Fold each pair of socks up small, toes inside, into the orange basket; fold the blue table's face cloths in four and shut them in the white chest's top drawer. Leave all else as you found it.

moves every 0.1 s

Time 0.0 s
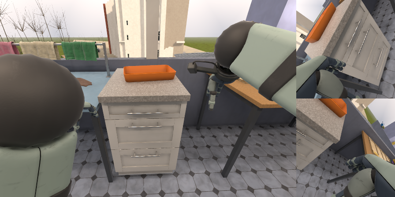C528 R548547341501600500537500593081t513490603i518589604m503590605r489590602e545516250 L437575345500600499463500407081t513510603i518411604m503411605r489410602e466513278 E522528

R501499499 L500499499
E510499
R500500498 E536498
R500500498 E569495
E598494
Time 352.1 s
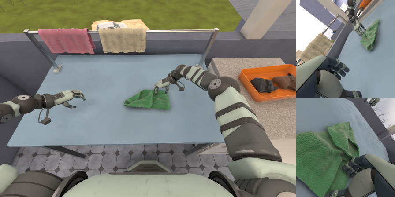C558 R518663370500600500400500500048t512509605i518569606m503569605r490571602e558580311 L407636333521595521430530435046t512490605i518431605m504432605r489431602e378545262 E500557

hold
Rm500501500
hold
R501501499
Rm501501500
R501502498
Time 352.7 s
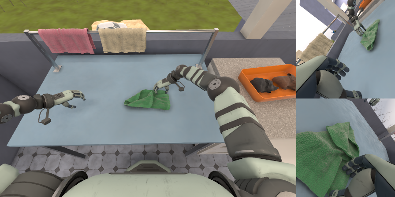C558 R518663370500600500400500500048t512509605i518569605m504570605r490571602e558581311 L407636333521595521430530435046t512490605i518431605m504432605r489431602e378545263 E500557

hold
hold
R501502498t500501499
hold
R501503498
Rm499500500
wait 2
Rt500504501i500497500m500497501r500496500
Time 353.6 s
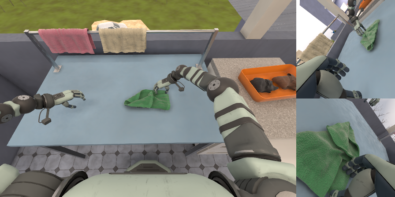C558 R518663370500600500400500500048t512509604i518569605m503569605r490570602e558582311 L407636333521595521430530435046t512490605i518431605m504432605r489431602e378545263 E500557

R500502498t500506501i500495500m500495501r500495500
R499503498r500495500
R500503498t500504500i500495500m500495500r500495500
R500503498t500504500i500495500m500495500r500495500
R500503498t500504500i500495500m500495500r500495500
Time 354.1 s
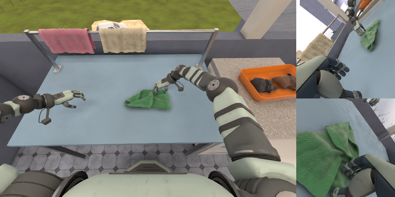C558 R517663370500600500400500500036t512515605i518563605m503563605r490562602e557582312 L407636333521595521430530435046t512490605i518431605m504432605r489431602e378545263 E500557

Rt500505500i500494500m500495500r500495500
R500502498t500505500i500494500m500495500r500495500
R499503497t500506500i500494500m500495500r500495500
Rt500506500i500494500m500495500r500495500
R500502498t500506499i500494499m500495500r500495500
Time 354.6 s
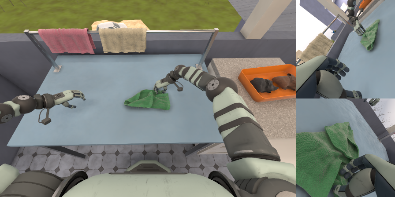C558 R516663370500600500400500500023t512521605i518556606m503556605r490555602e557581312 L407636333521595521430530435046t512490605i518431605m504432605r489431602e378545263 E500557

R500502498t500507499i500494499m500495500r500495500
R500503498i500494500m500495500r500495500
R500503498m500496500r500495500
R499502497t500504500i500495500m500496500r500495500
Rt500504500i500494500m500496500r500495500
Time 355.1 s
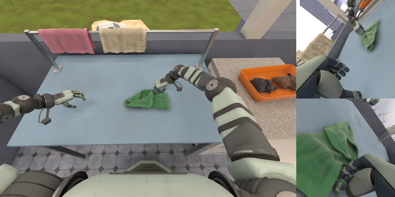C558 R515663370500600500400500500011t512525605i518549606m503550605r490547602e556582312 L407636333521595521430530435046t512490605i518431605m504432605r489431602e378545263 E500557

R500503498t500505500i500494500m500496500r500495500
R500503498t501506499i500493499m500496500r500495500
R500503498t501502499i500492498m500495500r500495500
Ri500496499m500495500r500495500
Rm500495500
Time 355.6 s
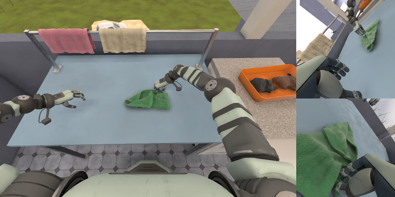C558 R515663371500600500400500500008t512524605i518545606m503544606r490540603e556582312 L408636333521595521430530435046t512490605i518431605m504432605r489431602e378545263 E500557

Rm500495500
R502502497
Rt502518495i498490496m500496497
Rt504532487i498482492m501492495
R502503498t506541479i498477488m501489493
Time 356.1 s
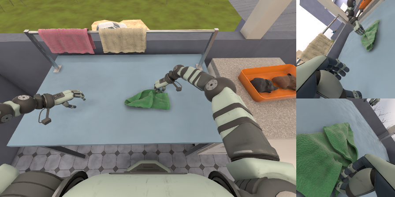C558 R515663370500600500400500500004t512526604i517542605m504543605r490539603e556581311 L407636333521595521430530435046t512490605i518431605m504432605r489431602e378545263 E500557

Rt506539479
Ri498477487
Rt506539478m500487493
Ri497476487
hold
R501497498m500486493
R500492498
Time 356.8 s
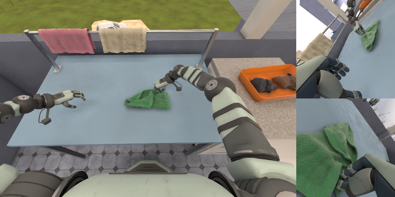C558 R515663370500600500400500500003t512527604i518541605m504543606r490539603e556581312 L407636333521595521430530435046t512490605i518431605m504432605r489431602e378545263 E500557

R499487498t506540478
R499482497m500486492
R499479497
R498478497i496476486m500485492
R497478497500500501500
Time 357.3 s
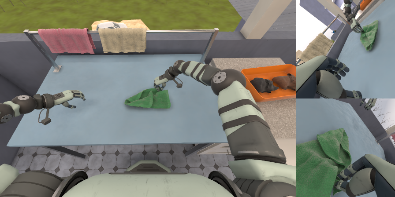C558 R514654369500600500400500500003t512527605i518541605m504543606r490539603e558572312 L407636333521595521430530435046t512490605i518431605m504432605r489431602e378545263 E500557

R497477497500501502500
R496475496500502503500
R494474495500502503500
R492474494500503504500
R492473493500503504500
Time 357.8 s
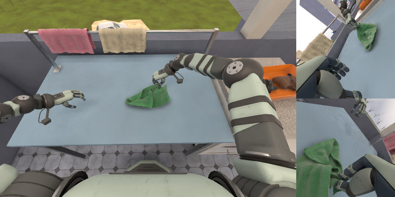C558 R510641368495600500400495503003t512527605i518541605m504543607r490539603e562561311 L407636333521595521430530435046t512490605i518431605m504432605r489431602e378545262 E500557

R492473492500502503500
R491472492500502503500
R491472492500503504500
R493471492500503504500
R495471493500503504500
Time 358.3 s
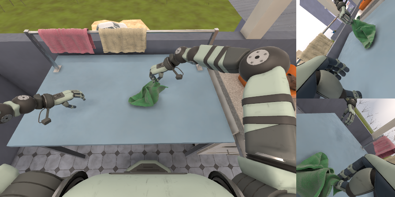C558 R505627364489599501401489508003t512527605i518541605m504543607r490539603e567551307 L407636333521595521430530435046t512490605i518431605m504432605r489431602e378545262 E500557

R496470495501503504500
R499469496501503504500
R502470495501503505500e514490492
R504470495501504506500t506540478e517491491
R507470494500504505500e517491490
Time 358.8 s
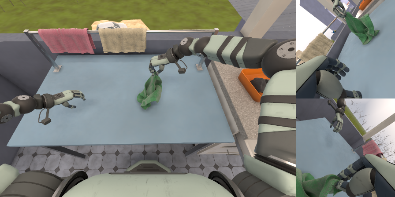C558 R504611362481598503403481514002t512527604i518542605m504543607r490539603e574543303 L407636333521595521430530435046t512490605i518431605m504432605r489431602e378545263 E500557

R509470494501504505500m501484491
R510470493501504505500
R510470493501504505500
R510471494501504505500
R510472494501503505500
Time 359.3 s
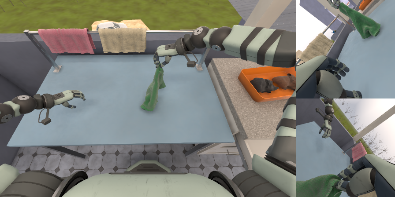C558 R508595359473596507406472521002t511528604i518542605m502544607r490539603e583537295 L407636333521595521430530435046t512490605i518431605m504432605r489431602e378545263 E500557

R510472495501503505500
R509472495501503505500
R508473496501502505500
R507475497501501505500
R507475498501500505500
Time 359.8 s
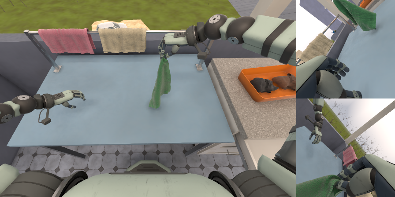C558 R512581358465593510410463524002t511528604i518542605m502544608r490539603e589534289 L407636333521595521430530435046t512490605i518431605m504432605r489431602e377545263 E500557

R507477499501500505500t507540478m503483490
R507478499501500505500
R507479499501500504500
R506480499501500504500
R505481499501500504500
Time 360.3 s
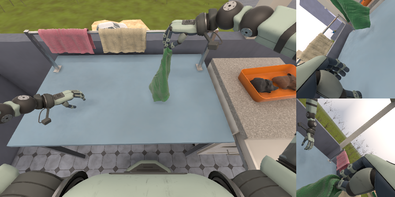C558 R515569358457590512413456523002t511529605i518542606m502544608r490540603e593534286 L407636333521595521430530435046t512490605i518431605m504432605r489431602e377545263 E500557

R505483500501500504500
R504487500
R503494499
hold
hold
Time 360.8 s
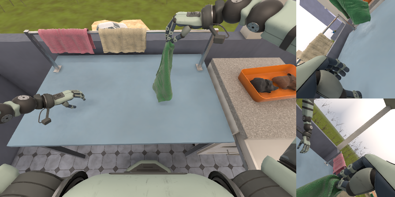C558 R516564358454588512415453523002t511529604i518542606m502544608r490540603e593534285 L407636333521595521430530435046t512490605i518431605m504432605r489431602e377545263 E500557

hold
hold
hold
hold
hold
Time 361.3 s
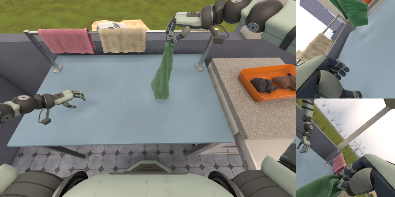C558 R516564358454588512415453523002t511529604i518543606m502544608r490540603e593534285 L407636333521595521430530435046t512490605i518431605m504432605r489431602e377545263 E500557

hold
hold
hold
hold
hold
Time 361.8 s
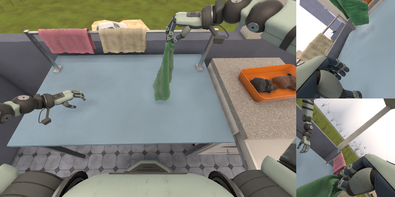C558 R516564358454588512415453523002t511529604i518543606m502544608r490540603e593534285 L407636333521595521430530435046t512490605i518431605m504432605r489431602e377545263 E500557

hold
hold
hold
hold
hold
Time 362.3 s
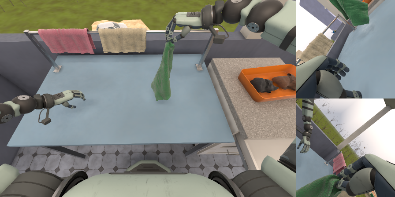C558 R516564358454588512415453523002t511529604i518543606m502544608r490540603e593534285 L407636333521595521430530435046t512490605i518431605m504432605r489431602e377545263 E500557

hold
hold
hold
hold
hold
